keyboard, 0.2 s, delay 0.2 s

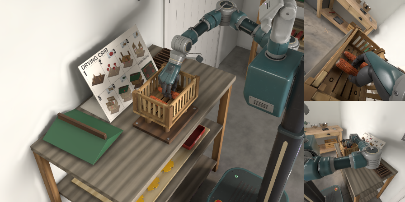R 67 1102 1246, 0 100 -1, -56 -1 -83, 23, tips 16 27 124, 24 66 125, 7 64 125, -10 42 56, -22 42 51. Base. Camera 2063, -1 68 73, 100 2 0

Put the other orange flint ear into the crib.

> f3 x15
